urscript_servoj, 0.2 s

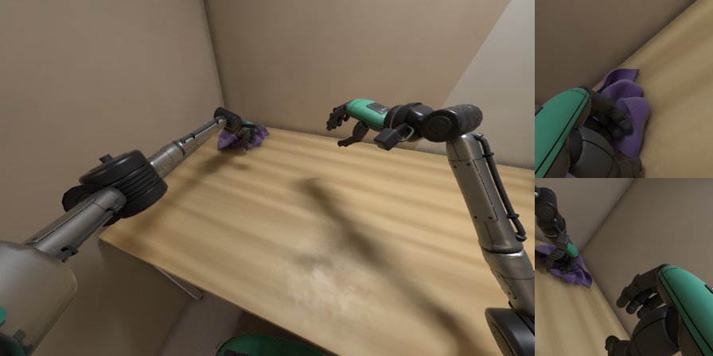R joints 46 25 -20 108 50 -62 -5, 609 -73 203, 41 34 -85, 65 55 53, 35, tips 15 22 124, 21 72 125, 4 72 125, -12 73 122, -27 75 109. L joints 81 23 -66 41 52 -42 15, 784 237 30, 16 6 -99, -98 10 -16, 33, tips 15 -23 124, 21 -71 126, 4 -71 125, -12 -71 122, -28 -74 109. Torso joints 204. Base. Head 11 34. Camera 162 17 455, 70 16 -70, 20 -98 -3
servoj([0.8028, 0.4413, -0.3428, 1.8928, 0.8689, -1.0762, -0.0954]) # right
rq_move(161) # right
set_thumb([0.015, 0.022, 0.124]) # right
set_index([0.021, 0.072, 0.125]) # right
set_middle([0.004, 0.072, 0.125]) # right
set_ring([-0.012, 0.073, 0.122]) # right
set_little([-0.027, 0.075, 0.109]) # right
servoj([1.4091, 0.3958, -1.1541, 0.7079, 0.9048, -0.7386, 0.2554]) # left
rq_move(167) # left
set_thumb([0.015, -0.023, 0.124]) # left
set_index([0.021, -0.071, 0.126]) # left
set_middle([0.004, -0.071, 0.125]) # left
set_ring([-0.012, -0.071, 0.122]) # left
set_little([-0.028, -0.074, 0.109]) # left
set_torso([0.204])
set_base([0.000, 0.000, 0.0000])
set_head([0.1998, 0.6000])

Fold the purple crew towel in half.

rq_move(160) # right
set_thumb([0.015, 0.021, 0.124]) # right
set_little([-0.027, 0.074, 0.109]) # right
servoj([1.4146, 0.3595, -1.1511, 0.6411, 0.9202, -0.7314, 0.2170]) # left
rq_move(166) # left
set_ring([-0.012, -0.072, 0.122]) # left
